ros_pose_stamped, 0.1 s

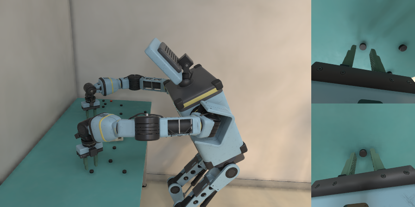R 656 -340 21, 1 0 -100, 92 40 1, 36. L 607 214 40, -1 0 -100, -87 -50 1, 36. Base. Camera 477 1219 786, -15 -91 -39, -99 14 5
right_pose: {position: {x: 0.6558, y: -0.3397, z: 0.0210}, orientation: {x: 0.548, y: 0.837, z: 0.002, w: 0.002}}
right_gripper: {position: 0.0364}
left_pose: {position: {x: 0.6069, y: 0.2140, z: 0.0395}, orientation: {x: 0.866, y: -0.500, z: -0.005, w: 0.002}}
left_gripper: {position: 0.0362}
base: {forward: 0.0000, left: 0.0000, turn_left: 0.000}

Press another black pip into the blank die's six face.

right_pose: {position: {x: 0.6558, y: -0.3397, z: 0.0160}, orientation: {x: 0.548, y: 0.837, z: 0.002, w: 0.002}}
left_pose: {position: {x: 0.6068, y: 0.2142, z: 0.0397}, orientation: {x: 0.866, y: -0.500, z: -0.005, w: 0.002}}
